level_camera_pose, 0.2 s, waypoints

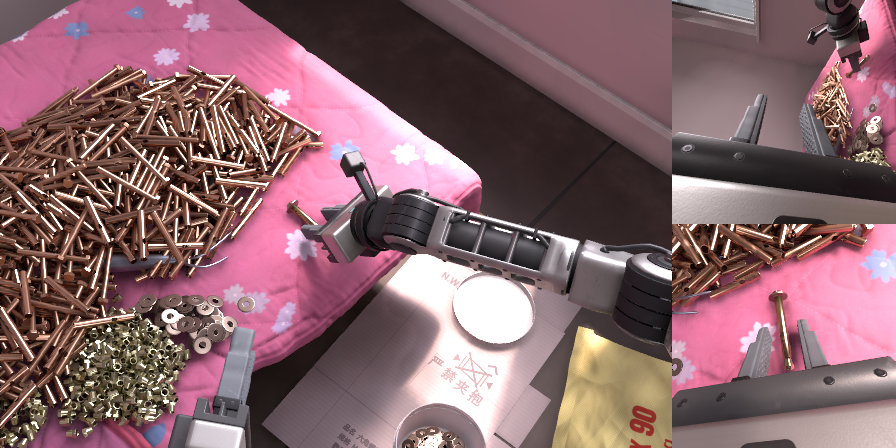R 9 949 639, -53 71 47, 67 0 75, 32. L -67 733 338, 15 0 99, -4 100 1, 40. Camera 972, 3 83 56, 100 -3 0
R502737410447571547567500575032 L483683335515500599496600501040

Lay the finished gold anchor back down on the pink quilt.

R510724403447570548567500575032 L483683335515500599497600500040
